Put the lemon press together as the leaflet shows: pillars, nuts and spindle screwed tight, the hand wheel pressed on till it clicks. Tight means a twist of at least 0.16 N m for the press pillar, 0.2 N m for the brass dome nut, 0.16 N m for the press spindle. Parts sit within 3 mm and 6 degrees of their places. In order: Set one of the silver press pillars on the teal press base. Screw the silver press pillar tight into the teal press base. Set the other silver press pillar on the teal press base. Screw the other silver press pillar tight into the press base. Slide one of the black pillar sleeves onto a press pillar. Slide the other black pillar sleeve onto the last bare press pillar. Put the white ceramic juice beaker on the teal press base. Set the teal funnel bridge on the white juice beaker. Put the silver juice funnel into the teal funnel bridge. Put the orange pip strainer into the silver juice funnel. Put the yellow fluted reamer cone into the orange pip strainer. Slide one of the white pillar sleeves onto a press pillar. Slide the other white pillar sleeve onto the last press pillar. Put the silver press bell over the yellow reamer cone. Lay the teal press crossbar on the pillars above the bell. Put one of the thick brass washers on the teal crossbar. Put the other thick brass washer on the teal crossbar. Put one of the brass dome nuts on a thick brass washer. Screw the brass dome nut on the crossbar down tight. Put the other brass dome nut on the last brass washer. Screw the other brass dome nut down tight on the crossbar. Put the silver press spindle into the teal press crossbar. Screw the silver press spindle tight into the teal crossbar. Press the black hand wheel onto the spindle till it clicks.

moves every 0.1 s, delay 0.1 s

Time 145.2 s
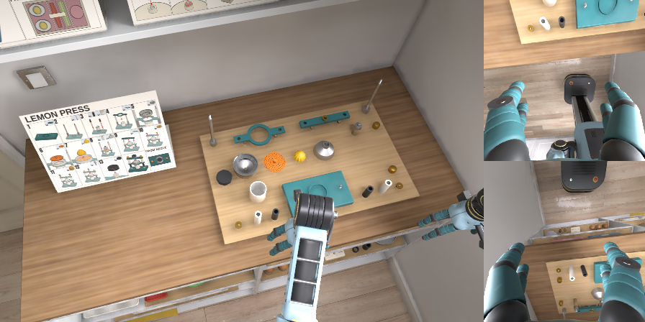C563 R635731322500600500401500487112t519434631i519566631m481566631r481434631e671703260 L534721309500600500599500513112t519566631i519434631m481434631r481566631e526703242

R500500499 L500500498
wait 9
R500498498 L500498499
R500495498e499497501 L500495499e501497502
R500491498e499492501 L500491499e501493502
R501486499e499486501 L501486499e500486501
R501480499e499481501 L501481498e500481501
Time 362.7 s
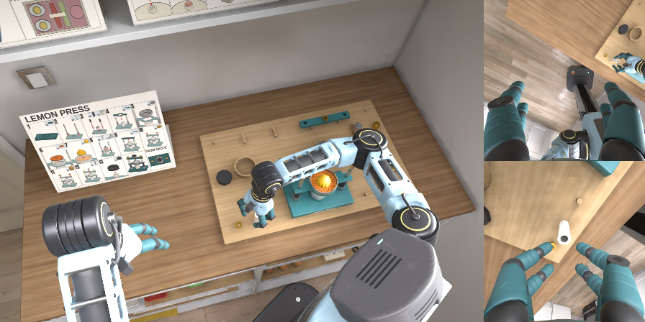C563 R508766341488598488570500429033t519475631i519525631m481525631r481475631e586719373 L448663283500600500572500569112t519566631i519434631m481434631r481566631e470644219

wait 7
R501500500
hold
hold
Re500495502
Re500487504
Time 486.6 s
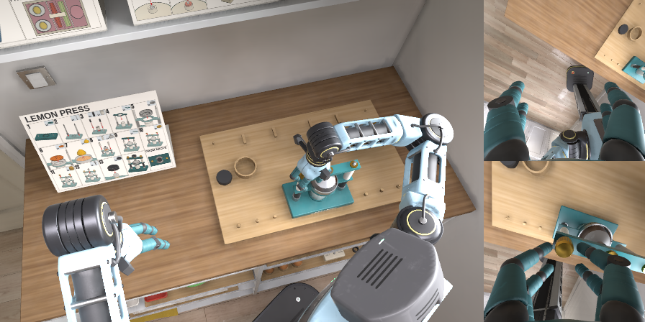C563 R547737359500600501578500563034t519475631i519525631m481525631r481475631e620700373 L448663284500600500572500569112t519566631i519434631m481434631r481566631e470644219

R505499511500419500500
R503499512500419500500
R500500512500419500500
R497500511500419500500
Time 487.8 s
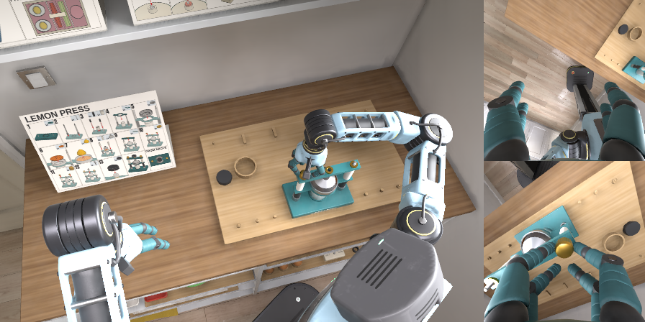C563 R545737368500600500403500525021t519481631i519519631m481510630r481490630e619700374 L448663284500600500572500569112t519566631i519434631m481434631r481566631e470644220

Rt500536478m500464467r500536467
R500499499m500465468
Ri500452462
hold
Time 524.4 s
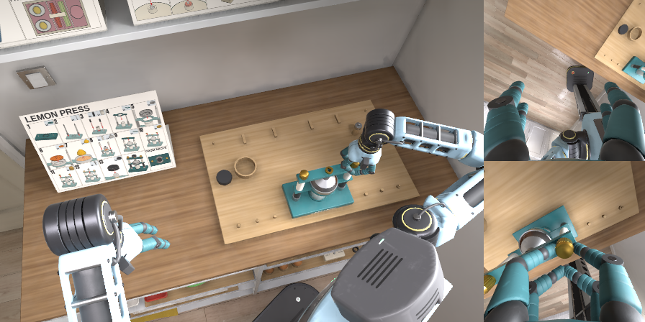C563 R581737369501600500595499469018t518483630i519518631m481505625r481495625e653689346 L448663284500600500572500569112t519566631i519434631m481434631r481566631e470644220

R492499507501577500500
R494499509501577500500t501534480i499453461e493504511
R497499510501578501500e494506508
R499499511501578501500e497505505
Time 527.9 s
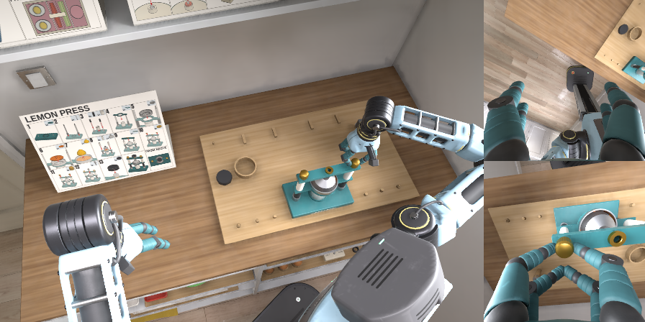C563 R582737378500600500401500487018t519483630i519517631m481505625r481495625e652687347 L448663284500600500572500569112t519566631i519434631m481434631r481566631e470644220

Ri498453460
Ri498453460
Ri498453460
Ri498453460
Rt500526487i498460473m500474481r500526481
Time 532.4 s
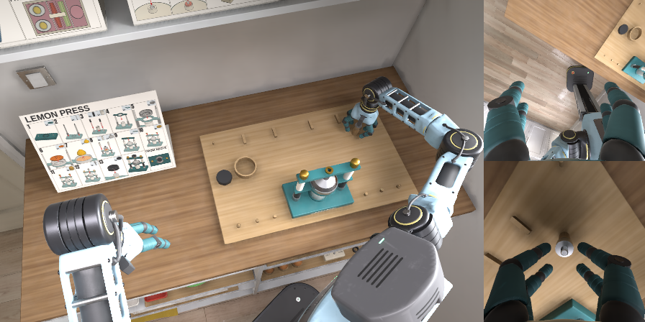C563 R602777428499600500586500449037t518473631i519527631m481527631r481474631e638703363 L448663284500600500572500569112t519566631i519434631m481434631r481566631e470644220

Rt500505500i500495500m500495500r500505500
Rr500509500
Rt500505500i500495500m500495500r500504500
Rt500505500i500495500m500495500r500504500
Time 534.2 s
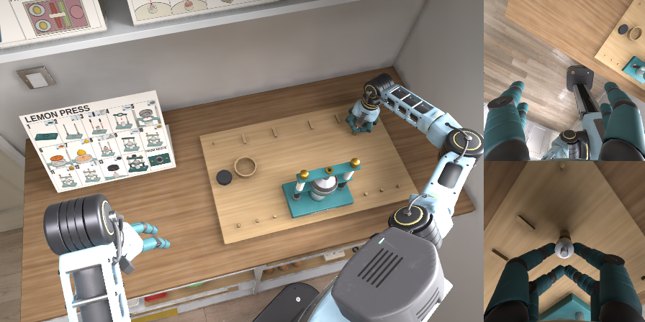C563 R602771428499600500586500449020t518482630i519518630m481506627r481494626e639701362 L448663284500600500572500569112t519566631i519434631m481434631r481566631e470644220

R493453485500486500500t500513496i500480492m500493497
R490453475500470499500
R487455466499454499500e515485487
R486458460499441499500t500511496i500481493m500495498r500505498e515486485
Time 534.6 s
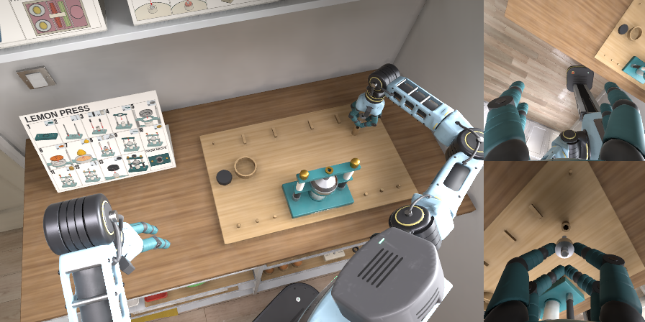C563 R600757424500600501594500466020t518482630i519518631m481506627r481494627e642697360 L448663284500600500572500569112t519566631i519434631m481434631r481566631e470644220

R485461458499433500500t500510496i500483494m500497498r500503498e514489485
R484465459499430500500t500509497i500485495m500498499r500502499
R482468459499429500500t500508497i500486495m500499499r500501499
R481470461499429500500r500501500
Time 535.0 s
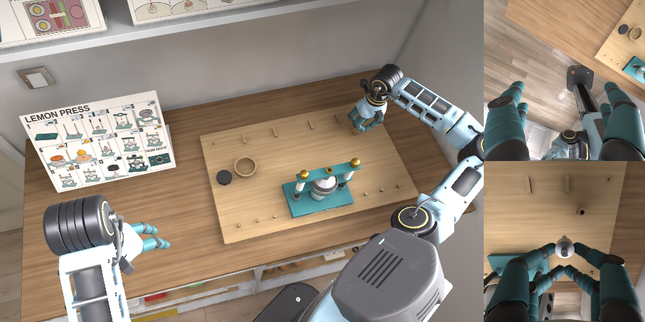C563 R596745412500600501594499533020t518482630i519519631m481507627r481494627e647693355 L448663284500600500572500569112t519566631i519434631m481434631r481566631e470644220

R479471461499429500500i500485495
R477471462499428500500t500510497i500483494m500496499r500504499
R475472463499428500500i500482493m500495498r500505498
R473473464499428500500
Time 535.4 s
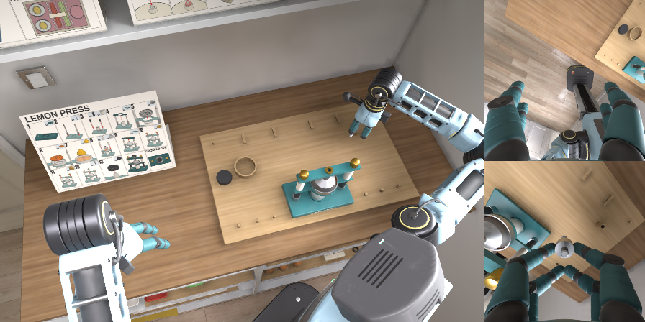C563 R589736400500600501546499589020t518482630i519519631m481507627r481494627e649691353 L448663284500600500572500569112t519566631i519434631m481434631r481566631e470644220

R471475464499429500500i500484494m500497498r500503498
R468476464499429500500t500509497i500485495m500498499r500502499
R466477463499429500500t500508498i500487496m500499500r500501500
R463477461499431500500m500499500
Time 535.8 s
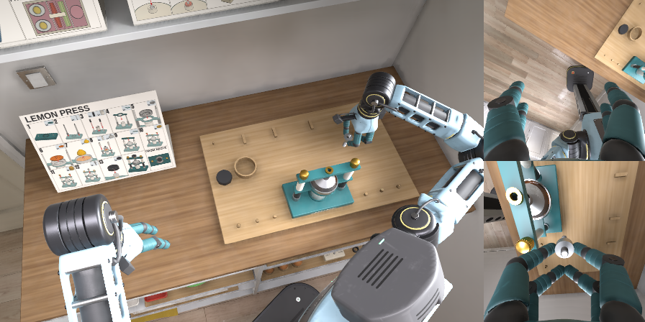C563 R580729390500600501473499596020t518482631i519519631m481507627r481494627e647692355 L448663284500600500572500569112t519566631i519434631m481434631r481566631e470644220

R462478459499436500500m500499500r500501500
R465482460499450500500t500507498i500488496m500501500r500499500
R470487462499465500500t500506498i500490497m500502501r500497501
R479497472499480500500t500504498i500492497m500504501r500496501
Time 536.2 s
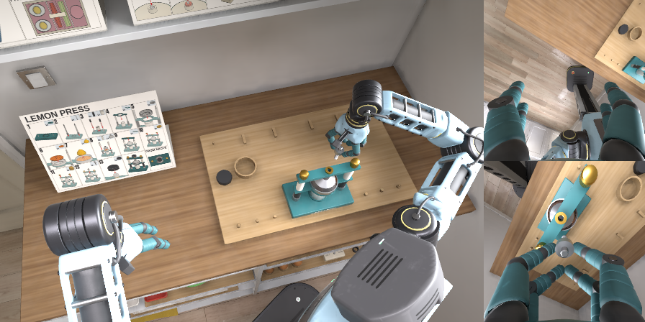C563 R570723378500600501421500561021t518482631i519519631m481508628r481493628e640696362 L448663284500600500572500569112t519566631i519434631m481434631r481566631e470644220

R488507482t500504499i500493498m500504502r500496502
R495509491m500503501r500497501
Rt500508498i500488496m500497499r500503499
Rt500510497i500485495m500493497r500507497
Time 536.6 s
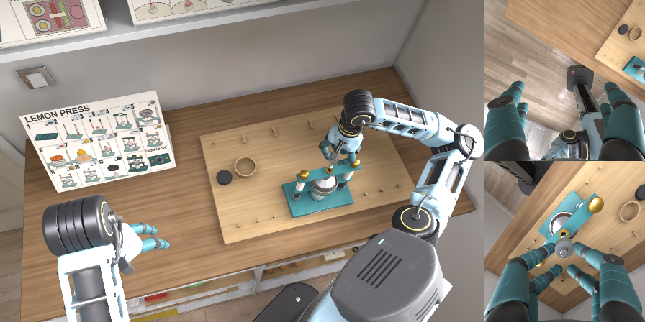C563 R565724372500600500414500551021t518481631i519519631m481511629r481489629e636698365 L448663284500600500572500569112t519566631i519434631m481434631r481566631e470644220

Rt500509497m500494497r500506497
Ri500486495m500497499r500503499
Rt500507498i500489497m500501501r500499501
Rt500506498i500490497m500503501r500497501
Rt500505499i500491498m500503502
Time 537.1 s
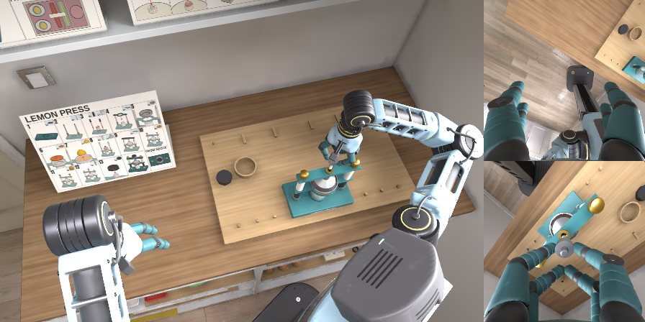C563 R565724372500600500414500551021t518482631i519519631m481507628r481493628e636698365 L448663284500600500572500569112t519566631i519434631m481434631r481566631e470644220

Rt500504499i500493498m500504502r500496502
Rm500504501r500496501
Rt500504499i500494498m500503501r500496501
Rt500503499i500495498m500503501r500497501
Rt500504499i500493498m500501500r500499500
Rt500505498i500491497m500498499r500502499
R500500498t500506498i500489496m500496498r500504498
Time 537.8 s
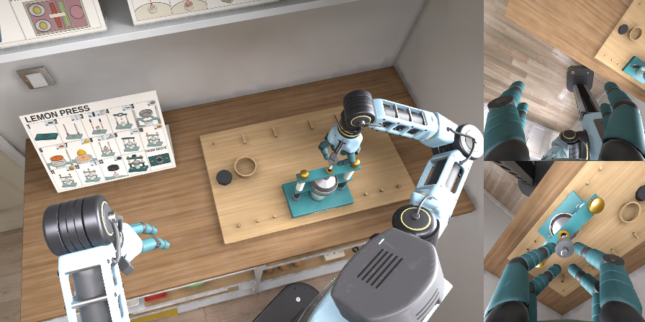C563 R565724372500600500414500551022t518482631i519519631m481513630r481487629e636698365 L448663284500600500572500569112t519566631i519434631m481434631r481566631e470644220

R501504498501499501500t500507498r500504499
R501508497t500508498i500487496m500495499r500505499
R502512498i500486496m500496499r500504499
R501514498501500501500i500487496
R501518499t500506498i500489496m500501500r500499500
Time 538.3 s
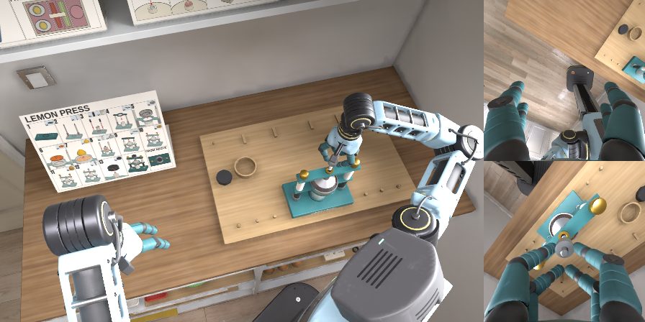C563 R565726372499600500414499550021t518482631i519519631m481508628r481492628e637697364 L448663284500600500572500569112t519566631i519434631m481434631r481566631e470644220

R500521499t500505498i500492497m500504501r500497501
R500521499t500504499i500493498m500505502r500495502
R501518499t500503499i500494498m500505502r500495502
R501512498t500504499m500503501r500497501
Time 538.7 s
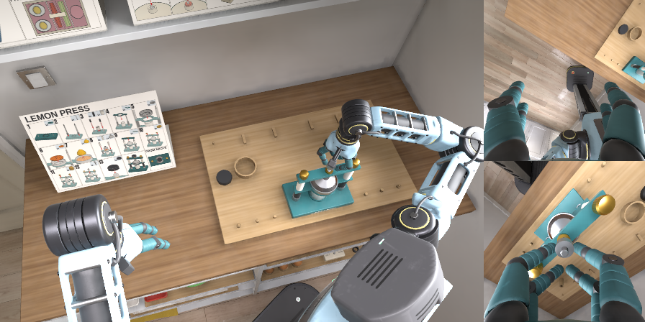C563 R566733372499600501414499551021t518482631i519519631m481510629r481490629e639697362 L448663284500600500572500569112t519566631i519434631m481434631r481566631e470644220

Ri500493498m500501500r500499500
Rt500505499i500492498m500499500r500501500
Rt500506498i500490497m500497499r500503499
hold
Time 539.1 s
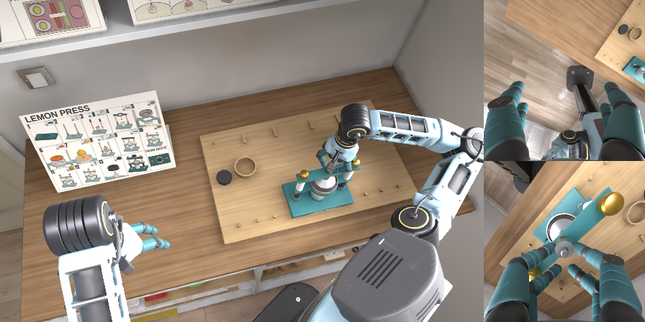C563 R566736372499600501414498550021t518482631i519519631m481512630r481489629e640696361 L448663284500600500572500569112t519566631i519434631m481434631r481566631e470644220

hold
R503500496500524500500t500507498i500488496m500497499r500503499
R505500493500548500500t500508498i500487496m500496499r500504499
R507500490500567500500i500486495m500496498
R506500488500575500500i500487496m500498499r500501499
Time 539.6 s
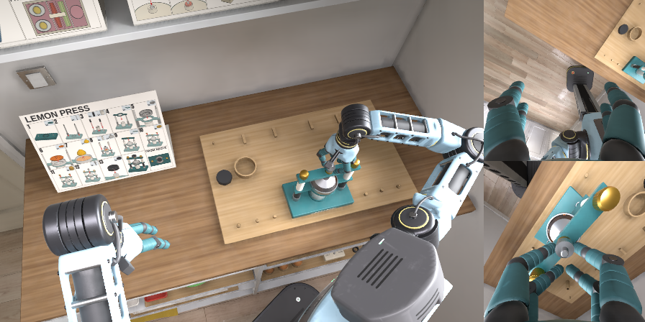C563 R566736372499600501424499565021t518482631i519519631m481509628r481492628e641696361 L448663284500600500572500569112t519566631i519434631m481434631r481566631e470644220

R504500487500578500500t500506498i500489496m500501500r500499500
R501500486500580500500t500504499i500491497m500504501r500496501
R499500486500580500500i500493498m500505502r500496502
R497500487500580501500i500492498
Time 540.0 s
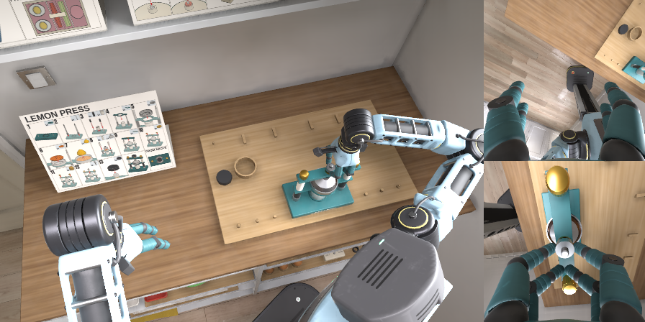C563 R568736368500600501495499600021t518482631i519519631m481509628r481492628e642695360 L448663284500600500572500569112t519566631i519434631m481434631r481566631e470644220

R494500488500580501500t501505499i500490497m500499500r500501500
R492500489500580500500i500489496
R490500491499581500500i500490497m500498499r500501499
R489500494500581500500i500491497m500501500r500499500e486509513
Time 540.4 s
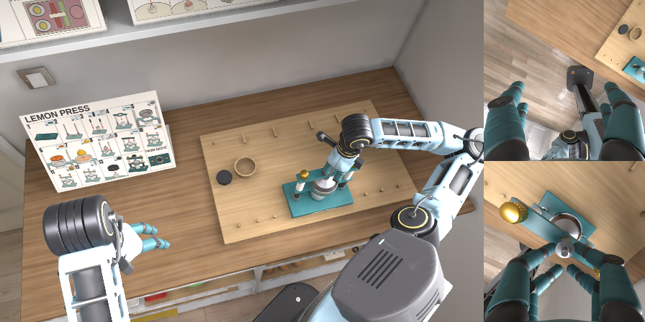C563 R566736365501600501572499570021t519482631i519519631m481511629r481490629e641696361 L448663284500600500572500569112t519566631i519434631m481434631r481566631e470644220

R488500496500580500500t500503499i500493498m500503501r500497501e486508512
R488500499500580500500r500497501e486507511
R488500501500580501500e486507510
R489500504500580501500t500505499i500491498m500499500r500501500e487507508
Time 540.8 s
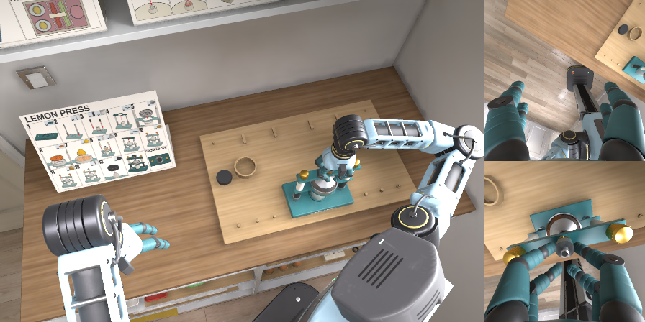C563 R563736363501600500600499492021t519482631i519519631m481512629r481489629e637699365 L448663284500600500572500569112t519566631i519434631m481434631r481566631e469644219

R490500506500580500500t500507498i500489497m500497499r500503499e489506508
R492500508500580500500i500488496m500495498r500505498e491504506
R494500510500581500500i500489497m500497499r500503499e494503504
R497500511501581500500t500505498i500491497m500501500r500499500e496500503
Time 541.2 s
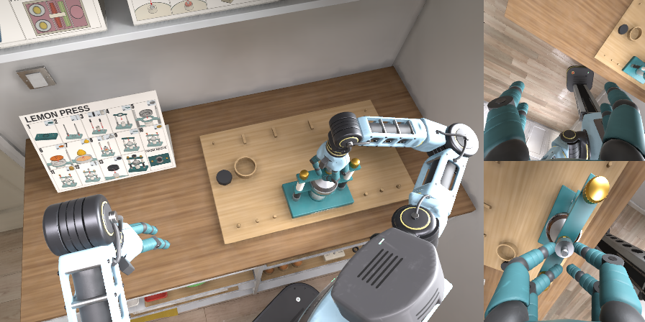C563 R559736365500600499560499420021t519482631i519519631m481510629r481490629e633700367 L448663284500600500572500569112t519566631i519434631m481434631r481566631e470644220

R500500511500580500500t500504499i500493498m500503501r500497501
R502500511500580500500i500494498m500504501r500496501
R505500510500580500500t500505498i500492497m500501500r500499500
R507500509501580500500t500508498i500490497m500498499r500502499
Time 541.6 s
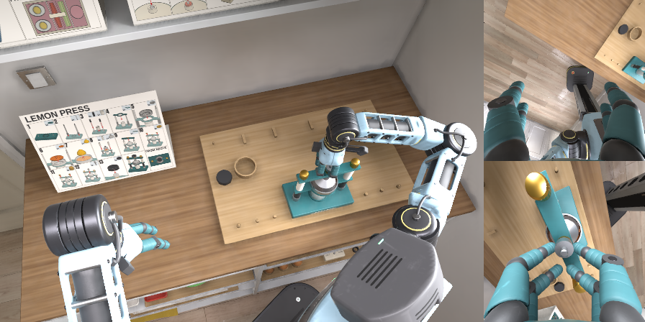C563 R559736369500600499479499402021t519481631i519519631m481511629r481489629e633700367 L448663284500600500572500569112t519566631i519434631m481434631r481566631e470644220

R509500508501580500500t500509497i500488496m500495498r500505498
R510500506501576500500t500508497i500489496r500505498
R508500503500556500500t500502499i500496499m500500501r500500501
R505500500500529500500t500498500i500501500m500504501r500495501
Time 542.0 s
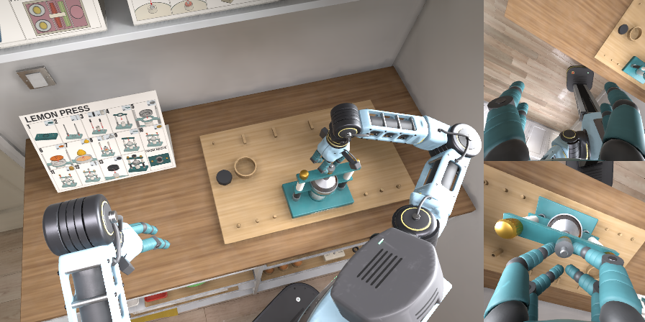C563 R561736372500600500413500451021t519481631i519518631m481508628r481492628e635699366 L448663284500600500572500569112t519566631i519434631m481434631r481566631e470644220

R499499498500490500500t500496500i500503500m500507501r500493501
R494499496500457500500t500495500i500505500m500508501r500492501
R491499493500434500500t500494500i500507500m500511502r500489502
R491500491500424500500t500497500i500504500m500510502r500490502
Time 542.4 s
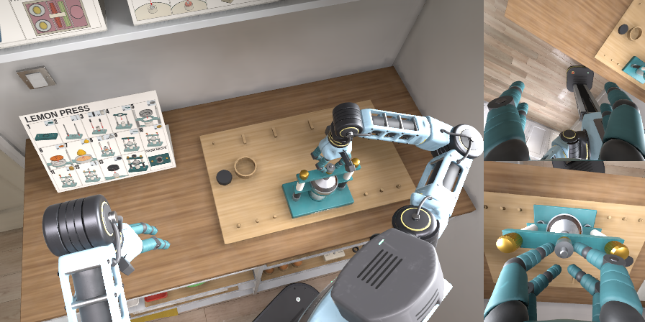C563 R561736372500600500409500459027t518478631i519521631m481514629r481487629e635699365 L448663284500600500572500569112t519566631i519434631m481434631r481566631e470644220

R493500488500420500500m500508501r500492501
R495500487500419500500m500505501r500495501
R498499486500419500500
R500499486500418500500
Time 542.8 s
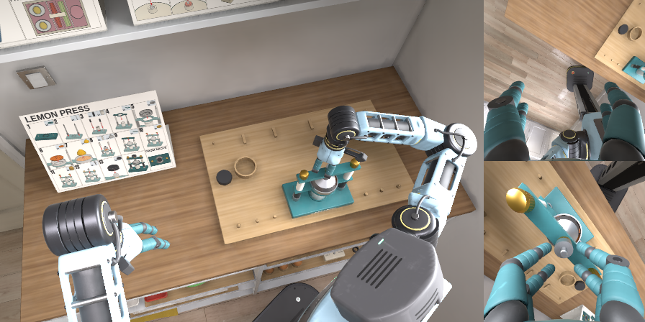C563 R559736369500600500467500405035t518474631i519525631m481523631r481477631e633701367 L448663284500600500572500569112t519566631i519434631m481434631r481566631e470644220

R503499486500418500500r500499500
R506500487500418500500
R508500489500419500500
R510500490500419500500
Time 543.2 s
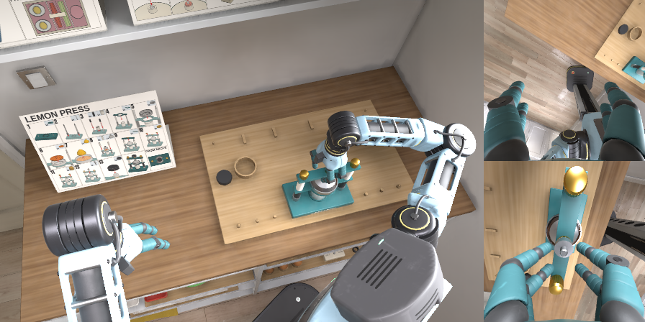C563 R559736366500600500551500414035t518474631i519525631m481524631r481475631e633701367 L448663284500600500572500569112t519566631i519434631m481434631r481566631e470644220

R512499493500418500500
R513499496500418500500
R514499499500418500500
R513500501500418500500
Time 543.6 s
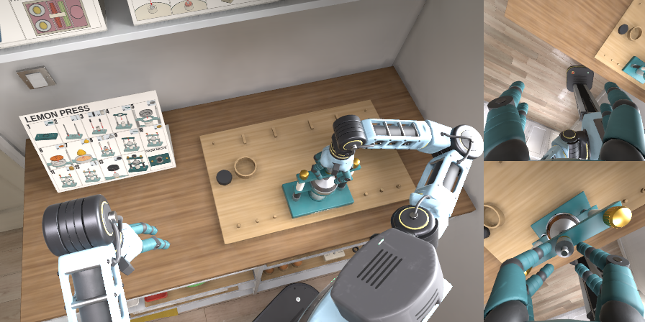C563 R562736364500600500599500484034t518474631i519525631m481524631r481475631e637699365 L448663284500600500572500569112t519566631i519434631m481434631r481566631e470644220

R513500503500418500500
R511500506500419500500
R509499508500419500500
R507499510500418500500
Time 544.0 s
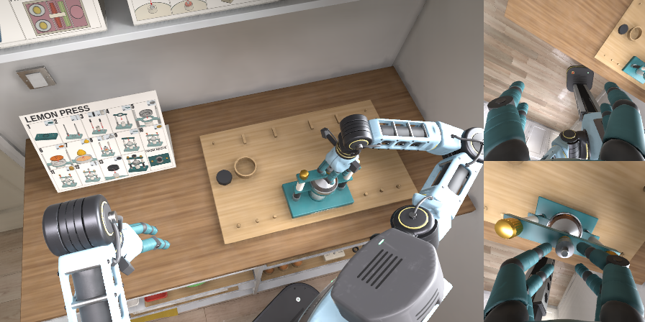C563 R566736364500600500576500565034t518474631i519525631m481524631r481475631e641696361 L448663284500600500572500569112t519566631i519434631m481434631r481566631e470644220

R505499512500418500500
R502499512500418500500t500505500i500495500m500495500r500505500
R499500512500418500500
R497500511501422500500t500505500i500495500m500495500r500505500
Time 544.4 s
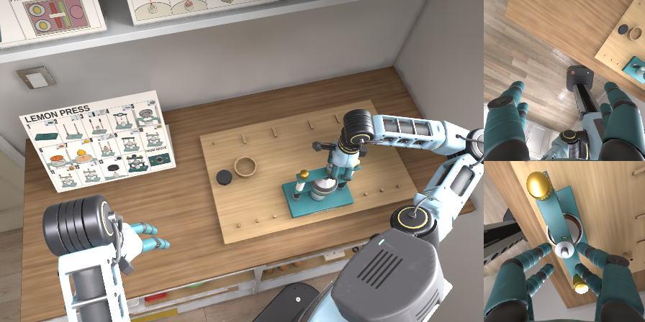C563 R568736368500600500500500600033t518475631i519525631m481524631r481476631e643695360 L448663284500600500572500569112t519566631i519434631m481434631r481566631e470644220

R497500507501442500500t500505500i500495500m500495500r500505500
Rt500504499i500494498m500494498r500506498
Rt500517493i500475489m500475489r500524489
R500499499500495500500t500527486i500460475m500462476r500538476
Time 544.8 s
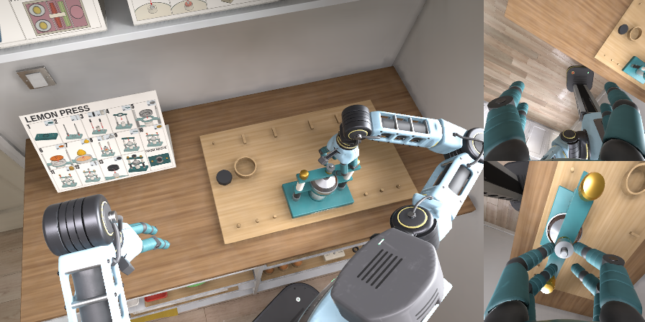C563 R567736371500600500437500577023t519480631i519520631m481517631r481482631e641696361 L448663284500600500572500569112t519566631i519434631m481434631r481566631e470644220

Rt500527486i500460474m500467477
Rt500525488i500462478m500477485r500523486
Rt500522490i500465481m500480488r500520489
Rt500521491i500468483m500482490r500517490
Rt500519492i500470485m500484491r500516492
Rt500518493i500472486m500486492r500513492
R501498498t500516494i500474488m500487493r500512494
Rt500515494i500475489m500489494r500510494
Rt500515495i500477490m500490495r500509495
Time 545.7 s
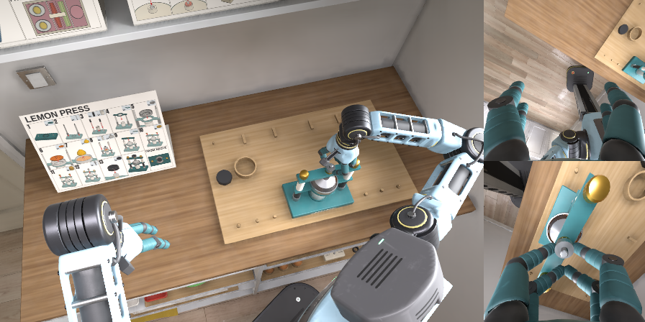C563 R567736371500600500433500575020t519482630i519518631m481505627r481494627e641696361 L448663284500600500572500569112t519566631i519434631m481434631r481566631e470644220

Rt500514495i500478491m500491496r500508496
Rt500513495m500492496
Rt500513496i500479492r500507497
Rt500512496i500480492m500494497r500506498
R502498497500513500500t500511497i500481493m500495498r500505498
R504499494500536500500t500510496i500482493m500496498r500504498
R504499490500558500500t500509497i500484494m500498499r500502499
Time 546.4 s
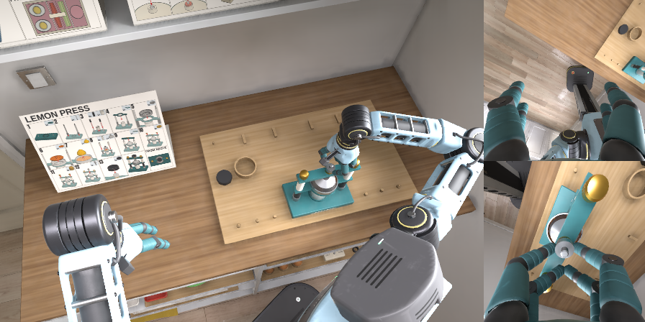C563 R567736371500600500438500578020t519482631i519519631m481506627r481494627e641696361 L448663284500600500572500569112t519566631i519434631m481434631r481566631e470644220

R504499487500572500500t500508498i500486495m500499500r500501500
R502499486500578500500t500507498i500487496m500499500r500499500
R499499486500581500500m500500499
R497499486500582500500t500506498i500488496m500501500r500499500
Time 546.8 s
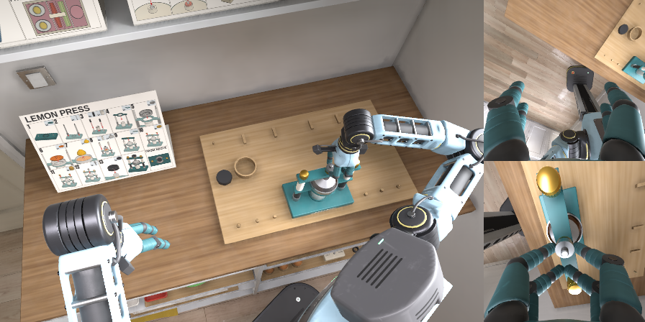C563 R568736368500600500506499600021t518482631i519519631m481507628r481492628e643695360 L448663284500600500572500569112t519566631i519434631m481434631r481566631e470644220

R494499487500582500500t500505499i500489497m500502501r500498501
R492499489500582501500m500501501r500499501
R490499491500582501500t500506498i500488496r500501500
R489499493500582500500i500489496r500500499
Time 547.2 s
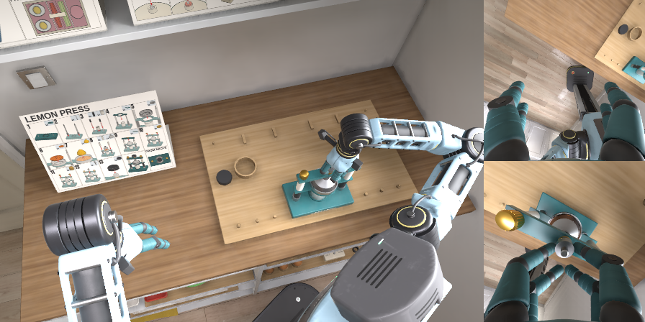C563 R566736364500600500580500559021t518481631i519519631m481508628r481491628e641696361 L448663284500600500572500569112t519566631i519434631m481434631r481566631e470644220

R488499496500582500500t500505498i500491497m500502500r500498500
R487499499500582500500i500492497r500496501
R488499502500582500500i500491497r500498501
R489499504500582500500t500508497i500487495m500496498r500503499e485508510
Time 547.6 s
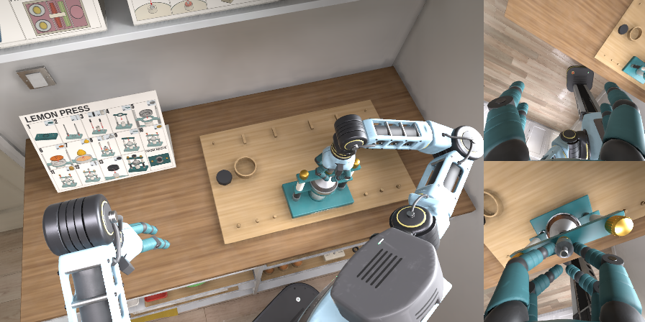C563 R562736364500600500597500477021t518481631i519519631m481510628r481489628e637700364 L448663284500600500572500569112t519566631i519434631m481434631r481566631e470644220

R490499507501582500500t500512496i500481493m500491496r500509496e488505508
R492499508501582500500t500513495i500480491m500489495r500511495e491504506
R495499510501582500500m500492497
R498499511500582500500t500512496i500481493m500495498r500506498
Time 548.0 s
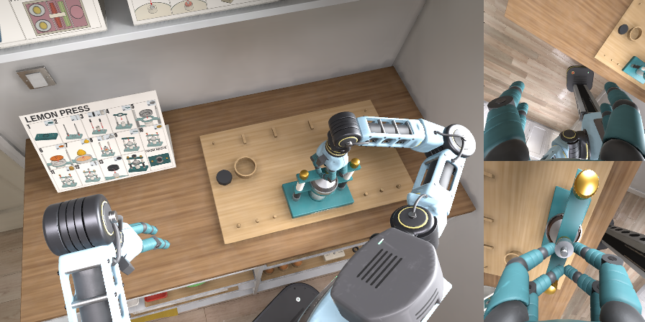C563 R559736366500600500545500411020t518482631i519518631m481505627r481493627e633702367 L448663284500600500572500569112t519566631i519434631m481434631r481566631e470644220

R500499511500582500500t500511496i500482493r500505498
R503499511500582500500i500483493m500496498r500504498
R506499510500582500500t500510497i500484494m500497499r500503499
R508499509500582500500i500485494m500498499
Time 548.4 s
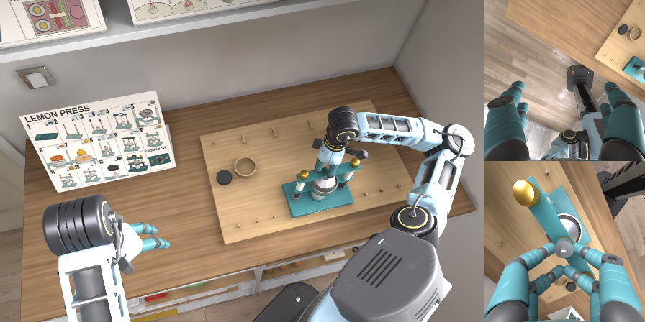C563 R559736370500600500461499408020t518482631i519518631m481506627r481493627e632702367 L448663284500600500572500569112t519566631i519434631m481434631r481566631e470644220

R510499507500582500500r500503499
R510499504501569500500t500505498i500492497m500499499r500502499
R507499502500545500500t500501500i500501500m500499500r500500499
R502499499500510500500t500498500i500502500m500502500r500498500
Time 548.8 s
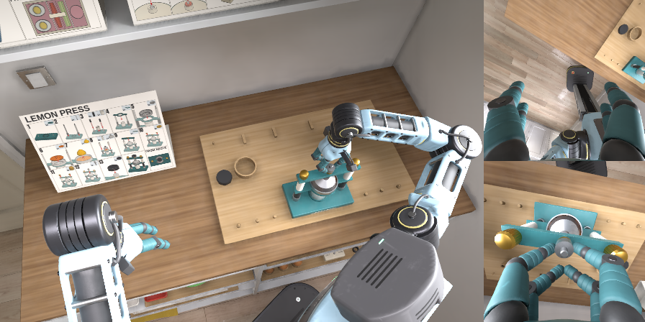C563 R562736372499600500406500466021t518481631i519519631m481506627r481493627e635701365 L448663284500600500572500569112t519566631i519434631m481434631r481566631e470644220

R496499497500472500500t500496500i500504500m500504500r500496500
R492499494500444500500t500493500i500506500m500512502r500489502
R491499492500428500500t500493500m500514503r500487503
R492499490500422500500t501498500i500503500m500513503r500488503
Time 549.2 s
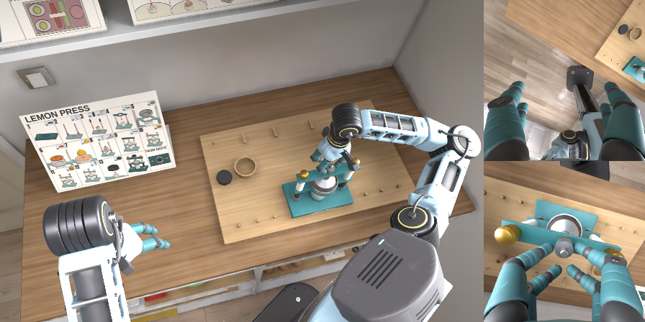C563 R561736372499600500418499443031t518476631i519524631m481513628r481486628e635701366 L448663284500600500572500569112t519566631i519434631m481434631r481566631e470644220

R494500488500420500500m500509502r500492502
R496500486501419500500r500495501
R499499486501418500500m500503501
R502499486500418500500e501497500
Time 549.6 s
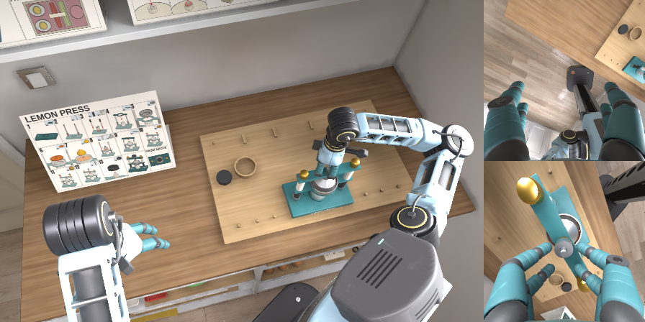C563 R559736369500600500488500401034t519475631i519525631m481523631r481476631e632703367 L448663284500600500572500569112t519566631i519434631m481434631r481566631e470644220

R505499486500418500500
R507500488500418500500m500501500
R510500489500418500500
R511500492500419500500
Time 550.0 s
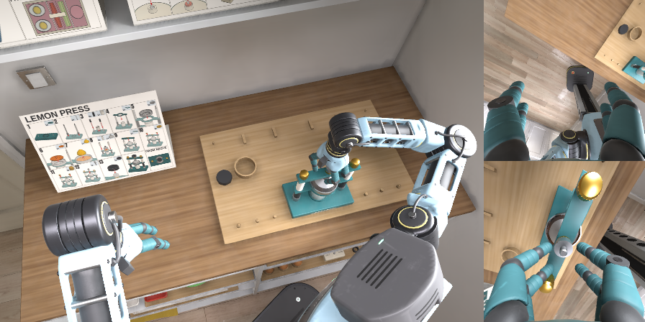C563 R560736365500600500569500427034t519475631i519525631m481525631r481476631e633702367 L448663284500600500572500569112t519566631i519434631m481434631r481566631e470644220

R512499494500419500500
R513499497500419500500
R513499500500418500500
R513500502500418500500
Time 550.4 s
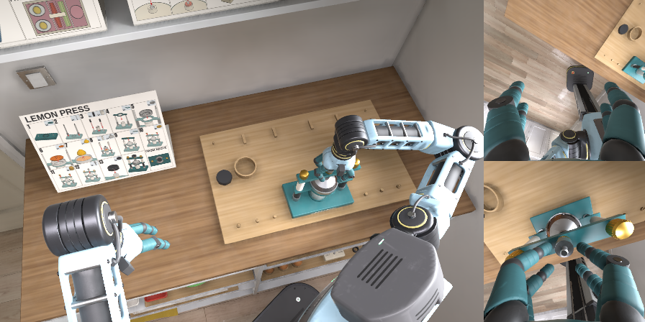C563 R563736363500600500600500505034t519475631i519525631m481525631r481476631e637699364 L448663284500600500572500569112t519566631i519434631m481434631r481566631e470644220

R512500505500418500500
R511499507500418500500
R509499509500418500500
R506499511500418500500
